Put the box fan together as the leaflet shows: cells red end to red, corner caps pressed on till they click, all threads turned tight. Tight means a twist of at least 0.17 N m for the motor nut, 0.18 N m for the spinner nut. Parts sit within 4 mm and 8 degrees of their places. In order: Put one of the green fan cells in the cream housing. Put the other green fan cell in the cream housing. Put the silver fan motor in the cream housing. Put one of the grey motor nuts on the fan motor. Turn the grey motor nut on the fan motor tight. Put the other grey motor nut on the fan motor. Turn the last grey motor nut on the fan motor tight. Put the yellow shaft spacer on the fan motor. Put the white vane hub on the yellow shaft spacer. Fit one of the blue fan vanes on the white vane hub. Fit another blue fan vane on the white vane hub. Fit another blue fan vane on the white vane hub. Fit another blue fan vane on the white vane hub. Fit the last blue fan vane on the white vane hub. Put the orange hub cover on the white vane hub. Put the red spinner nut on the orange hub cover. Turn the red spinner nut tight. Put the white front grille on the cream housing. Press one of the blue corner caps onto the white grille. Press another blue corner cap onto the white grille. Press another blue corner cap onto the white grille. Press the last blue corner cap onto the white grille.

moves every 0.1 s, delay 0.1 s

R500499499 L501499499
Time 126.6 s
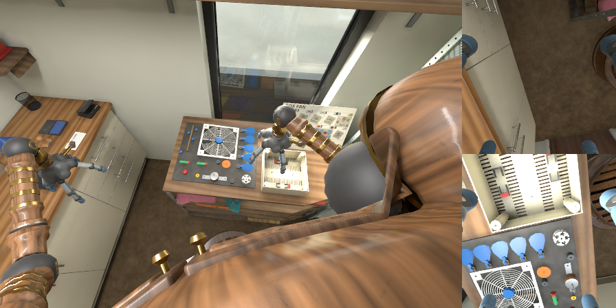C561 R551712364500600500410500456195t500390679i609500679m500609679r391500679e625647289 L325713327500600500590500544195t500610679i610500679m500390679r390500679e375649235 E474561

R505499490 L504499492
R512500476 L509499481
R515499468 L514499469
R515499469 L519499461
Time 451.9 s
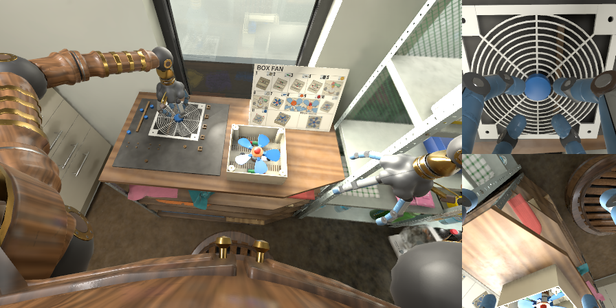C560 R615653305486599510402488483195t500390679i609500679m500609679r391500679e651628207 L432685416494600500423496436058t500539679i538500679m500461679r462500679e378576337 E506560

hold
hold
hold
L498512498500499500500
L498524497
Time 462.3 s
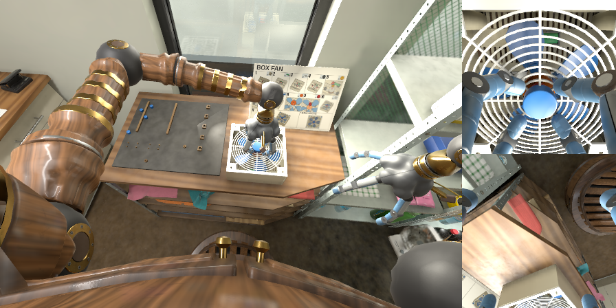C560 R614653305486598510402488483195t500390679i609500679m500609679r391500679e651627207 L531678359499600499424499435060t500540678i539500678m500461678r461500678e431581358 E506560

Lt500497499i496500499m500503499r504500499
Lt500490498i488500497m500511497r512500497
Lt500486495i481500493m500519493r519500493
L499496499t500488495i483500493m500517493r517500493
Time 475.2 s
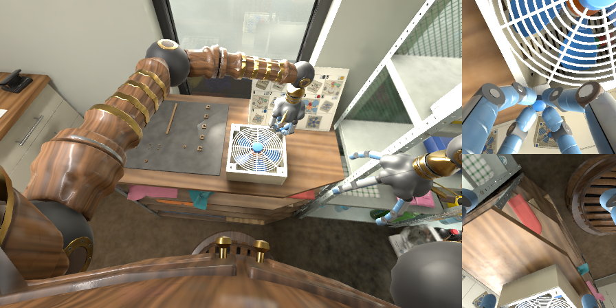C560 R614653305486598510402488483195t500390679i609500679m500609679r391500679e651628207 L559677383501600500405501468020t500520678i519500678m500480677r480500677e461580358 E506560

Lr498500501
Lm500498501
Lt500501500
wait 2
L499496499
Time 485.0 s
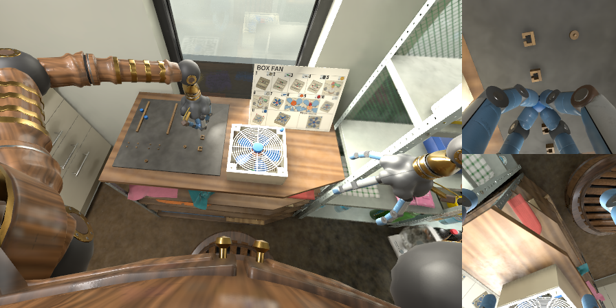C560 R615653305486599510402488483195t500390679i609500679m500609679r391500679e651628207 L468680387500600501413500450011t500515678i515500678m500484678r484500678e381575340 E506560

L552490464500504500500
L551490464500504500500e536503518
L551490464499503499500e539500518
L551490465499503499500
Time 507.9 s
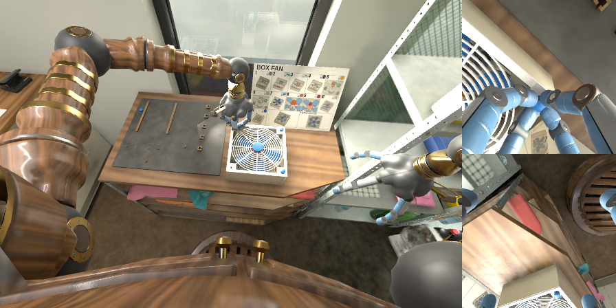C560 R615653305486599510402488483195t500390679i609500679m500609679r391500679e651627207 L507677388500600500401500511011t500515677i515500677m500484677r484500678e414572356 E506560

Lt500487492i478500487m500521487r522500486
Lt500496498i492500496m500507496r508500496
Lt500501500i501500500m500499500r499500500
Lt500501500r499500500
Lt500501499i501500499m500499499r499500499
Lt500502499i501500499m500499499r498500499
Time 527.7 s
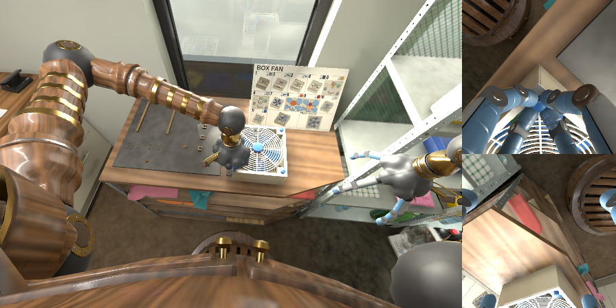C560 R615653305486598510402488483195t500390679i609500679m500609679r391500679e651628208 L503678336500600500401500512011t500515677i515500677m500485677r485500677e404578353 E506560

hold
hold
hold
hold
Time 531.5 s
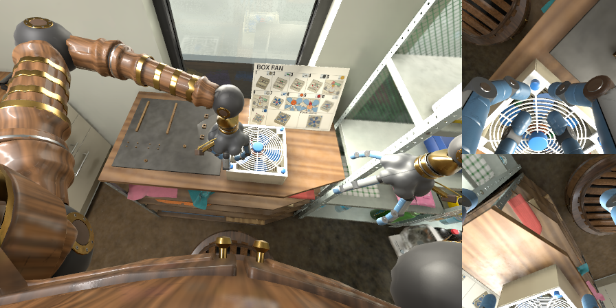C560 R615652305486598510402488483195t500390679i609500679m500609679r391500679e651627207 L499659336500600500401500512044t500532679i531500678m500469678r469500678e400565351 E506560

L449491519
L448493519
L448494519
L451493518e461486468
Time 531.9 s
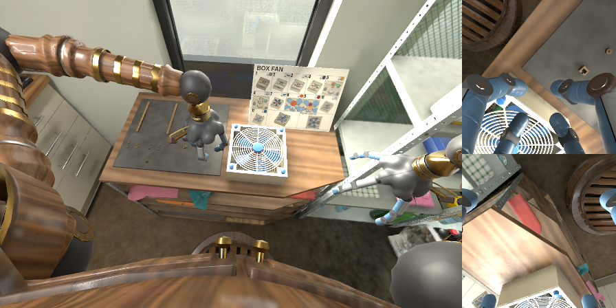C560 R615653305486598510402488483195t500390679i609500679m500609679r391500679e651628207 L477656345501600500401501512049t500534679i535500679m500466679r465500679e379560340 E506560

L461495515e471488474
L471496511e480492481
L484498506
L495499501
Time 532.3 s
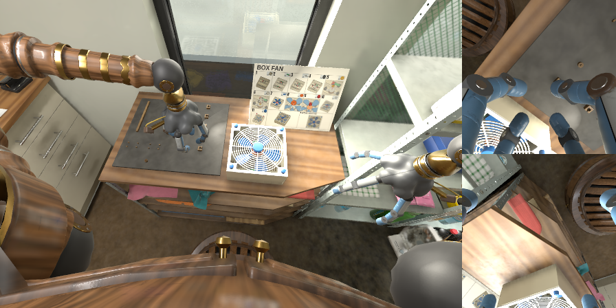C560 R615653305486598510402488483195t500390679i609500679m500609679r391500679e652628207 L461654351501600500401501512049t500534679i535500679m500466679r465500679e365555327 E506560

hold
hold
hold
hold
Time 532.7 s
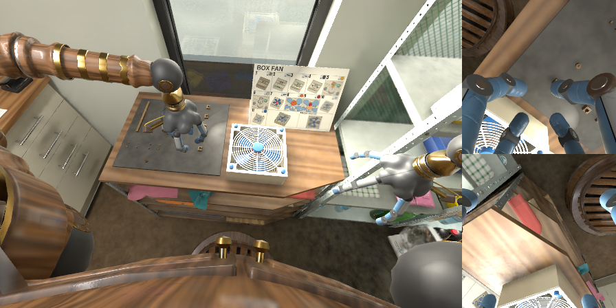C560 R615653305486599510402488483195t500390679i609500679m500609679r391500679e651627207 L461654351500600500401500512049t500534679i535500679m500466679r465500679e364554326 E506560

hold
hold
hold
hold
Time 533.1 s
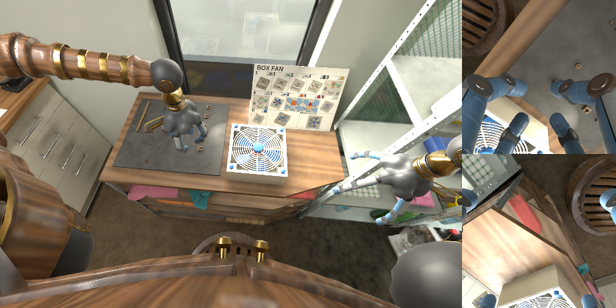C560 R615653305486599510402488483195t500390679i609500679m500609679r391500679e652627207 L461654351500600500401500512049t500534679i535500679m500466679r465500679e364554326 E506560

hold
hold
hold
hold
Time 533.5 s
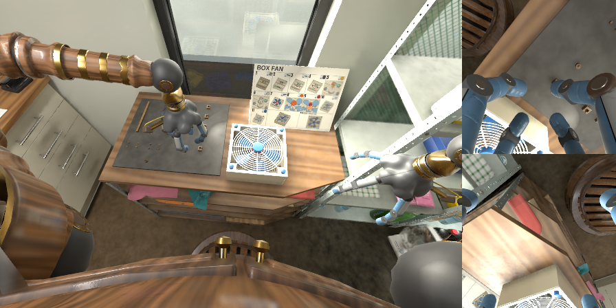C560 R615653305486599510402488483195t500390679i609500679m500609679r391500679e652627207 L461654351500600500401500512049t500534679i535500679m500466679r465500679e364554326 E506560

done
